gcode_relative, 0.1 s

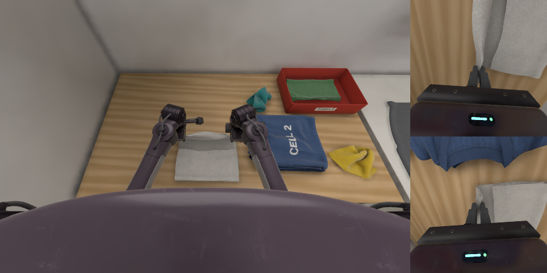R 475 -128 96, 16 1 -99, -99 1 -16, 7. L 477 104 96, 15 -2 -99, -99 0 -15, 4. Base. Head 0 62. Camera 120 0 761, 47 0 -88, 0 -100 0

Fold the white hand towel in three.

T1 G91 G1 X-10.5 Y0.1 Z2.0 A0.3 B-1.8 C0.0 S7.5
T2 G91 G1 X-10.3 Y0.0 Z2.0 A-0.3 B-1.8 C0.0 S0.2
